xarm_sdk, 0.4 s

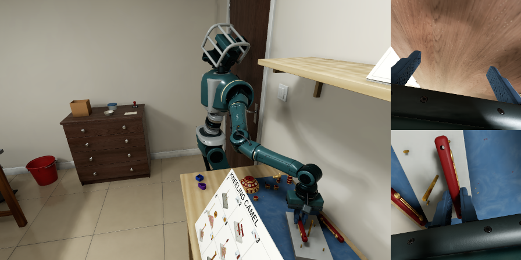R 92 -773 85, 2 0 -100, -93 38 -2, 15. L 214 455 460, 82 16 -55, 17 -98 -3, 110. Base. Camera -394 -1270 733, 17 89 -41, 98 -20 -3
right.set_servo_cartesian([92.2, -772.5, 85.0, -179.0, 0.5, -112.1])
right.set_gripper_position(114)
left.set_servo_cartesian([213.8, 455.3, 459.9, -177.4, -56.6, 7.7])
left.set_gripper_position(850)
base.move(0.0, 0.0, 0.0)

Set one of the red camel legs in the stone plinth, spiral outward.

right.set_servo_cartesian([90.1, -777.4, 77.7, -178.8, 0.6, -113.8])
right.set_gripper_position(0)
left.set_servo_cartesian([213.7, 455.5, 459.8, -177.4, -56.6, 7.7])
base.move(-0.1, 0.0, 0.0)
